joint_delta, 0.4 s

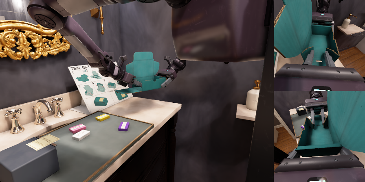R joints 77 44 -105 70 -32 53 -141, 560 -121 150, -7 86 -50, 100 8 0, 105. L joints 85 37 -119 85 -4 31 -112, 552 -1 161, 7 -86 -50, -100 -8 0, 36. Torso joints 911. Base. Camera -221 409 344, 86 -44 -24, -46 -89 -3

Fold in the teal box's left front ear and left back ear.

R499499501500501500501494 L501511498503501508497500 B500500500
